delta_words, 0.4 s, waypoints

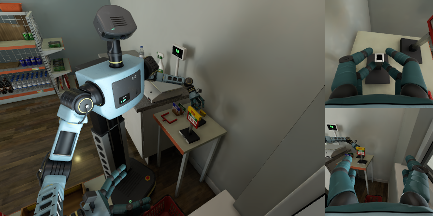R -64 471 227, 76 7 65, 65 -5 -76, 112, tips 19 -66 131, 19 66 131, -19 66 131, -19 -66 131. L 331 719 980, 43 65 -63, -81 -3 -58, 26, tips 19 22 131, 19 -20 131, -19 -14 131, -19 14 132. Base. Camera 865, 3 60 80, 100 -5 0

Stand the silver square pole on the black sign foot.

R right 0 L down 4 open 1t500500500i500500500m500520491r500479491 B500500500
